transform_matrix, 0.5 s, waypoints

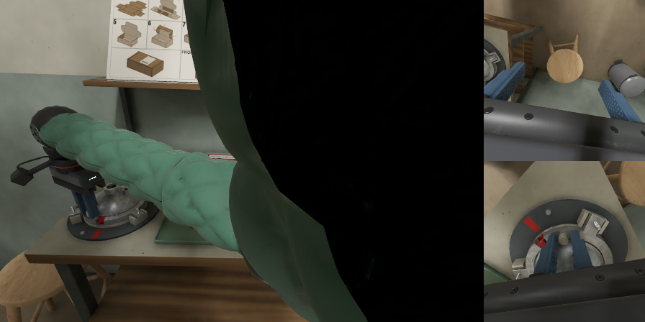R 684 140 42, 0 0 -100, 41 91 0, 21. L 573 439 295, 0 0 -100, 0 100 0, 110. Base. Camera 256 -224 401, 90 -1 -44, 1 -100 3
right matrix: -0.911 0.412 0.003 0.684 0.412 0.911 -0.001 0.140 -0.004 0.000 -1.000 0.042; gripper: 0.021
left matrix: -1.000 0.001 -0.003 0.573 0.001 1.000 -0.002 0.439 0.003 -0.002 -1.000 0.295; gripper: 0.110
base: 0.000 0.000 0.000

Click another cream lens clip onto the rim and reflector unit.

right matrix: -0.911 0.412 -0.004 0.683 0.412 0.911 -0.001 0.140 0.003 -0.002 -1.000 0.042
left matrix: -1.000 0.001 -0.002 0.571 0.001 1.000 -0.001 0.438 0.002 -0.001 -1.000 0.296
